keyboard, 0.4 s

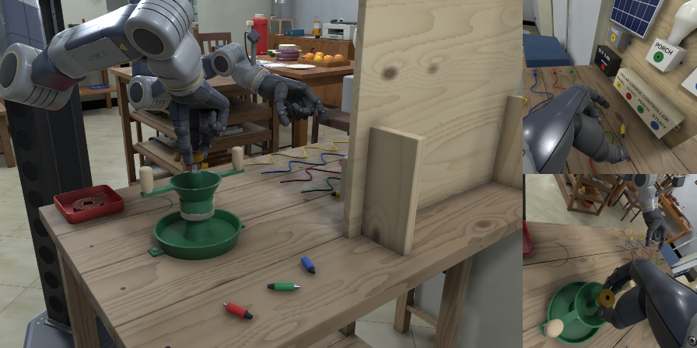R -110 231 702, 0 100 0, 26 0 97, 24, tips 15 26 124, 23 66 126, 6 65 125, -10 43 56, -22 42 51. L 94 238 964, 29 60 -75, -93 0 -36, 50, tips 15 -2 124, 15 -91 126, 6 -43 74, -10 -40 66, -22 -39 59. Base. Camera 1209, 0 36 93, 100 0 0

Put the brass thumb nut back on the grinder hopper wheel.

R> d2 f13 s1 e12 x16 L> x1
